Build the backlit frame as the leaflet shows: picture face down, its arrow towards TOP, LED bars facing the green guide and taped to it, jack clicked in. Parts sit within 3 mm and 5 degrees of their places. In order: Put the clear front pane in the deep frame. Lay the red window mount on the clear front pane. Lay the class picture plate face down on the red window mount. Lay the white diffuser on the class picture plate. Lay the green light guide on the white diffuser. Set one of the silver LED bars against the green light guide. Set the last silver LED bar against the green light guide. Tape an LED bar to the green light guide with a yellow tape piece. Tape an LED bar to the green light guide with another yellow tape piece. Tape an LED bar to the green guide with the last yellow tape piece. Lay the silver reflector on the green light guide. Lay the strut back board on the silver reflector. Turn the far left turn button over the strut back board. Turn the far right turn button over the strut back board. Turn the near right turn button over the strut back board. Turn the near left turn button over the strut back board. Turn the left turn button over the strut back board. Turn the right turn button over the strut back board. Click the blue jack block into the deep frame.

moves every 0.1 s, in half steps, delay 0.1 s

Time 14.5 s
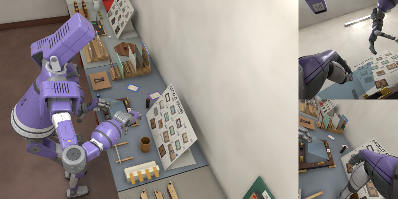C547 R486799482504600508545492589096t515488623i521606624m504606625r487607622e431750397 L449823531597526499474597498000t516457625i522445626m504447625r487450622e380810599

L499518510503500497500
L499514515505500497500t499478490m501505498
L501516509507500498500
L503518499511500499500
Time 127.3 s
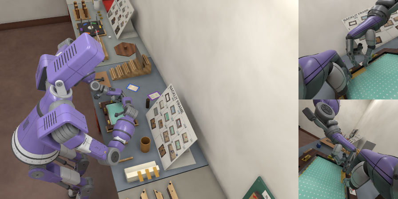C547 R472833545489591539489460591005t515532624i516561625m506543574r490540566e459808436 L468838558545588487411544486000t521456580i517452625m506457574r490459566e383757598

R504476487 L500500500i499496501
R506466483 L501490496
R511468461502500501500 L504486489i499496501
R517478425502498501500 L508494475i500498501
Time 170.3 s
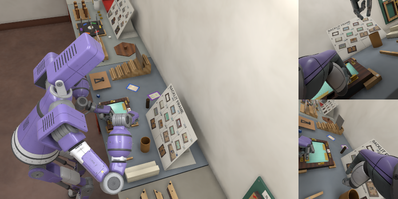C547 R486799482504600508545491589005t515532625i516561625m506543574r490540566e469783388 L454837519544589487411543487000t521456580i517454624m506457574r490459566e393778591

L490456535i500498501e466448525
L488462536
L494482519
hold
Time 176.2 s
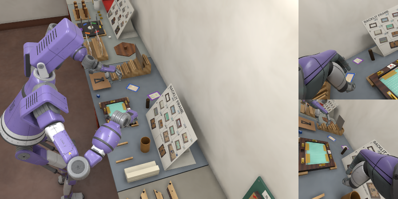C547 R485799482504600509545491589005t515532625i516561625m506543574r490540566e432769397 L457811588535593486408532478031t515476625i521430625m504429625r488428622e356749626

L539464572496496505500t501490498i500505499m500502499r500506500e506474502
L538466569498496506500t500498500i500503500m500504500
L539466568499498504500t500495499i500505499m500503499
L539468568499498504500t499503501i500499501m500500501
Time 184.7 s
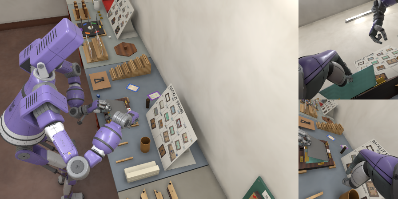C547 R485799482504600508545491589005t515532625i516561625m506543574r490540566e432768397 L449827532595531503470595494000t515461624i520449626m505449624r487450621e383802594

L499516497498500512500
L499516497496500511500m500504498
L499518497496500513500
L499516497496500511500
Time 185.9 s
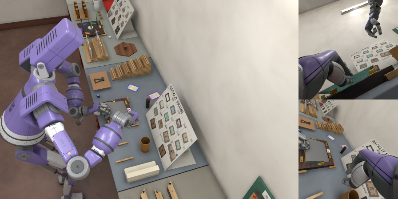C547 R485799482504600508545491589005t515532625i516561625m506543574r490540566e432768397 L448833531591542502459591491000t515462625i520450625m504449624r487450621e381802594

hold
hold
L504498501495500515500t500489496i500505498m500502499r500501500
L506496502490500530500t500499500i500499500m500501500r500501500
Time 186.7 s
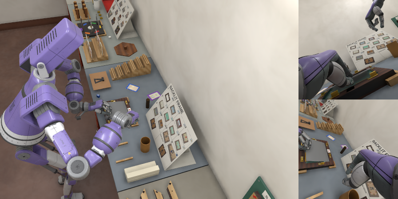C547 R486799482504600508545491589005t515532625i516561625m506543574r490540566e432768397 L450833532573568496433572482003t514467625i520451625m504448624r487448621e382797600

L506498502487500538500t501504499i500484500m500491501r500491500e513476519
L506500502487502538500t501504499i500482500r500491500
L502500501488502536500t501503499i501483499m500494501r500489500
L496498499489500534500t500501499i501497499r500496500
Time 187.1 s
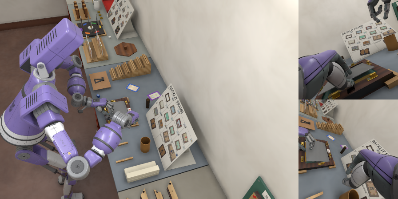C547 R486799482504600508545491589005t515532625i516561625m506543574r490540566e432768397 L450833532552585489416548477020t515472624i520434625m504439625r487438621e384792604

L487490496493500521500t500499500i501503500
L482476496497500509500t500498500r500502500e506490506
L485458506497500509500t500497500e508478515
L491444516496500513500t500498500i500501500e508468521
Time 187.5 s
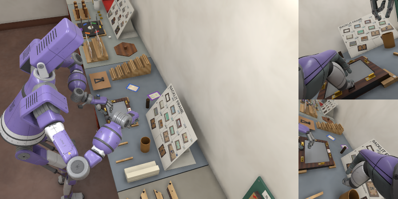C547 R485799482504600508545491589005t515532625i516561625m506543574r490540566e432769397 L446828531541590485410537475017t515470624i521437625m504438625r487437621e386789606

L496462511e506476515
L499486504
hold
hold
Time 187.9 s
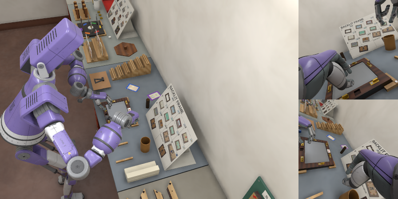C547 R486799482504600508545491589005t515532625i516561625m506543574r490540566e432768397 L445823533538591484409533474016t515469624i521438625m504438625r487437621e386786608

L525508540501498504500t500503500i500497500m500496500r500496500
L546516576499498508500t500505500i500495500m500494500r500495500
L550516597498498512500
L543510600501498515500e471436543
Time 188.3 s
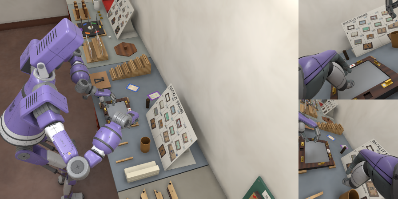C547 R486799482504600508545491589005t515532625i516561625m506543574r490540566e432768397 L453826546532593484408528473025t515473624i521433625m504433625r487433621e381778615

L522502600503498518500e466434539
L500496601504498520500e456434536
L478492598504496520500e446438530
L462490595506496521500
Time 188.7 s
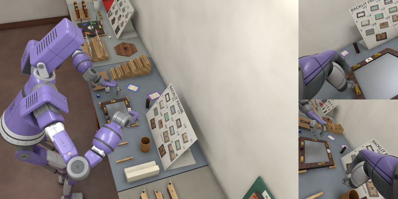C547 R486799482504600508545491589005t515532625i516561625m506543574r490540566e432769397 L453825568519597487405515472026t515474624i521433625m504432625r487432621e372764623

L452490594506498519500
L447496590505498516500
L448500588504498514500
L449502591506498515500
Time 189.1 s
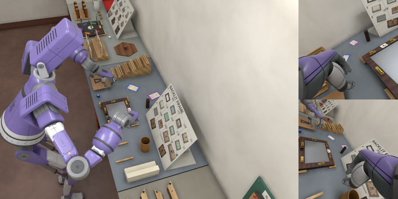C547 R485799482504600508545491589005t515532625i516561625m506543574r490540566e432768397 L442824588507599491404504471026t515474624i521433625m504432625r487432621e355753626

L452508594506498515500
L454514594506498515500
L457522591506496515500
L465526581508496515500
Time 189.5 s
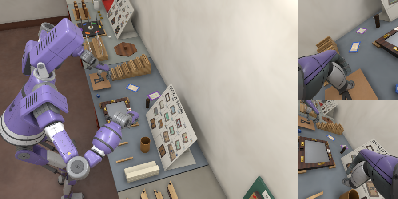C547 R485799482504600508545491589005t515532625i516561625m506543574r490540566e432768397 L431827609496600495405495469026t515474624i521433625m504432625r487432621e344748625

L482518549
L494506517
L499500502
hold
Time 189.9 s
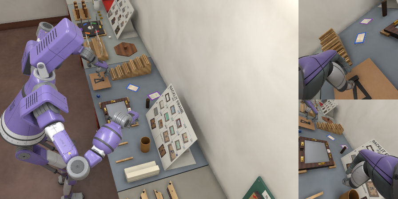C547 R486799482504600508545491589005t515532625i516561625m506543574r490540566e432768397 L429829615492600497406492468026t515474624i521433625m504432625r487432621e343747625

L500502500
L501514503501502503500
L501526503
L501526503
L500520500
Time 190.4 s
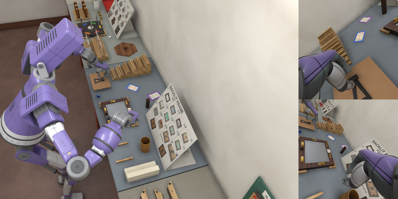C547 R486799482504600508545491589005t515532625i516561625m506543574r490540566e432768397 L429833616491600498406491469026t515474624i521433625m504432625r487432621e345749625

L500518500
L500516500
L500508500
hold
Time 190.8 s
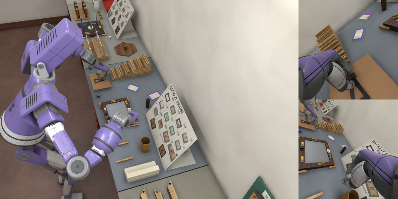C547 R485799482504600508545491589005t515532625i516561625m506543574r490540566e432768397 L429836616491600498405491469026t515474624i521433625m504432625r487432621e346750625

hold
Lt500495500i500503500m500505500r500504500
hold
Li500504500m500505500r500505500
Lt500496500i500504500m500505500r500505500
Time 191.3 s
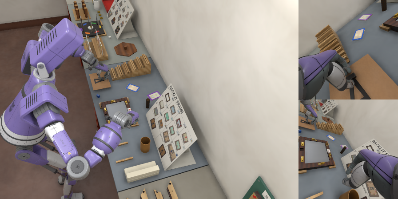C547 R486799482504600508545491589005t515532625i516561625m506543574r490540566e432768397 L429836616491600498405491469019t515470624i521435625m504436625r487436621e346750625

Li500504500m500505500r500505500
Lt500501500i500504500m500505500r500505500
Li500504500m500505500r500505500
Li500504500m499500500r500505500
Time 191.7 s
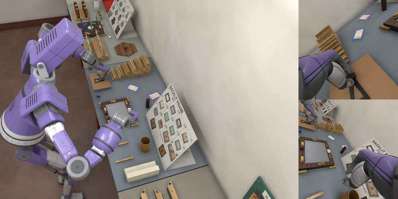C547 R485799482504600508545491589005t515532625i516561625m506543574r490540566e432768397 L429836616491600498405491469013t515469624i521440625m504441626r487442621e346750625

Li500504500r500505500
Li500504500r500505500
Lt500499500i500501500m500501500r500502500
Lt501491498i500504498m501503499
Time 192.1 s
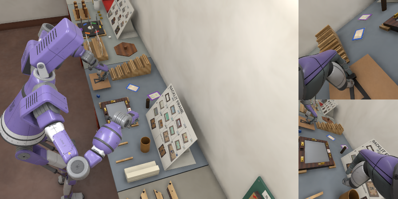C547 R486799482504600508545491589005t515532625i516561625m506543574r490540566e432768397 L429836616491600498405491469013t515471624i521443626m503441626r487448622e346750625

Lt502483495i500508497m501506498
Lt502478492i499511495m501506497
Lt502480493m500506497
Lt502480493i499512495m500507497r500501500
hold
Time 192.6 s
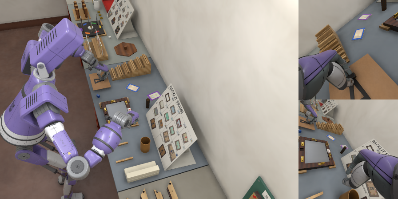C547 R485799482504600508545491589005t515532625i516561625m506543574r490540566e432768397 L429837616491600498406491469009t515467624i520443625m504443625r487448622e346750625

hold
L500496500
L500490500
L500478500
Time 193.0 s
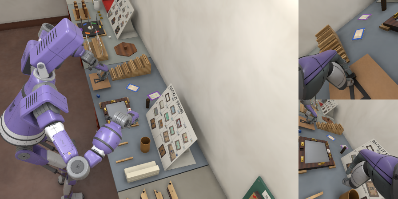C547 R486799482504600508545491589005t515532625i516561625m506543574r490540566e432768397 L429836616491600498406491469009t515467624i521443625m504443625r487449622e345750625

L504470495
L520474465499500502500
L536484430497500503500
L545490414e563520506
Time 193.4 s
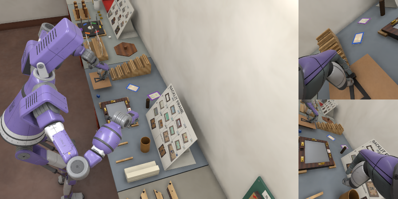C547 R485799482504600508545491589005t515532625i516561625m506543574r490540566e432768397 L433830608490599497406489469009t515467624i521443625m504443625r487449622e349751626

L546492412499500502500
L545492414
L543494413499500502500
L545494414
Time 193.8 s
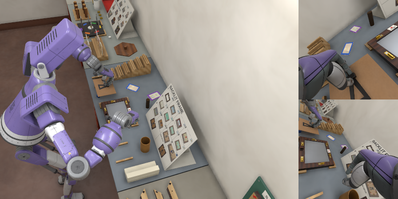C547 R485799482504600508545491589005t515532625i516561625m506543574r490540566e433769397 L443829589489599497406488469009t515467624i521443625m504443625r487449622e365756625

L544492411497500501500
L543492413497500501500e587522474
L544494411e593520468
L545494414499502502500e588520462
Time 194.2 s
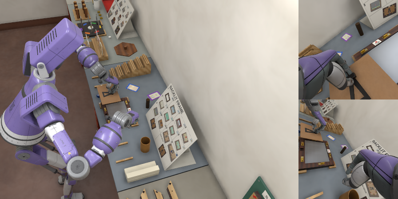C547 R486799482504600508545491589005t515532625i516561625m506543574r490540566e432768397 L452827570488599495406487469009t515467624i521443625m504443625r487449622e385762620

L543494413e587522455
L544494411497500501500e584518450
L543498415e577516445
L545496414498500499500e573514438
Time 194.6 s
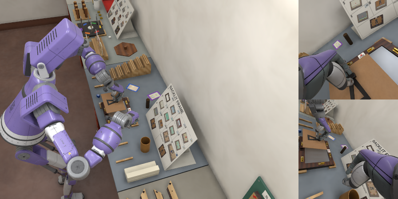C547 R486799482504600508545491589005t515532625i516561625m506543574r490540566e433769397 L462826550486599494406485469009t515467624i521443625m504443625r487449622e403766609

L542496417e565514437
L525498449e538508462
L508500484498500499500
hold
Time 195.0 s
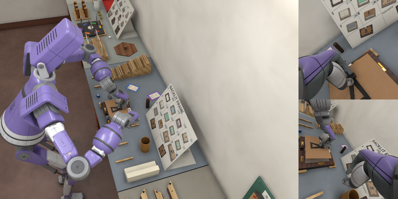C547 R486799482504600508545491589005t515532625i516561625m506543574r490540566e432769397 L468826539487599494406485469009t515467624i521443625m504443625r487449622e412768600

hold
L500510500
L502520501501502498500
L501522503
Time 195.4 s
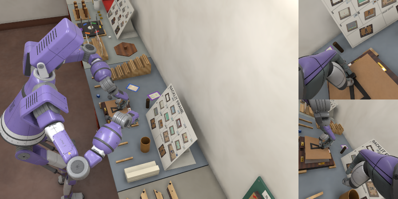C547 R486799482504600508545491589005t515532625i516561625m506543574r490540566e432768397 L468828539487599493406486470009t515467624i521443625m504443625r487449622e412769600

L499522502
L500524500498502499500
L500526500
L501518504500500500500
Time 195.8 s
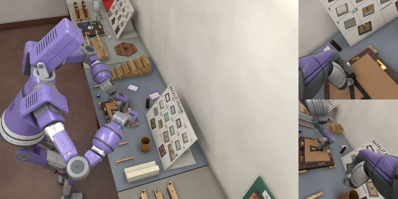C547 R486799482504600508545491589005t515532625i516561625m506543574r490540566e432768397 L468834539487599493405486471009t515467624i521443625m504443625r487449622e411772600

L504504508
L504498508
L503500505
L501502504503500497500
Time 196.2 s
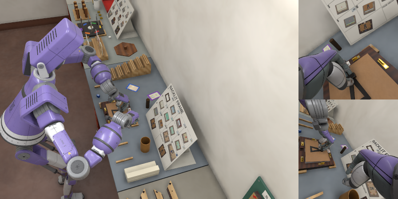C547 R486799482504600508545491589005t515532625i516561625m506543574r490540566e432768397 L469834540488599493405486471009t515467624i521443625m504443625r487449622e410772600

L499504502506500496500
L500506500508500496500
L500506500508498496500
hold
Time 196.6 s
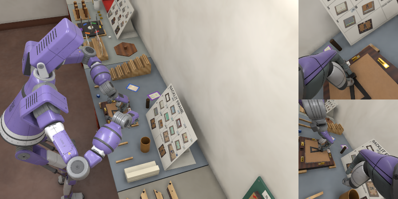C547 R485799482504600508545491589005t515532625i516561625m506543574r490540566e432768397 L468835540491600497405491470009t516468624i521444625m504444625r487449622e411773599

hold
L499500502t500480493i499511496
hold
Lt500485495i500508497m500505497
Lt500495499i500503499m500502499
Lt500501500i500499500m500499500r500499500
Lt500501500i500499500m500499500r500498500
Lt500501500i500498500m500498500r500497500
Lt500502500i500498500m500497500r500497500
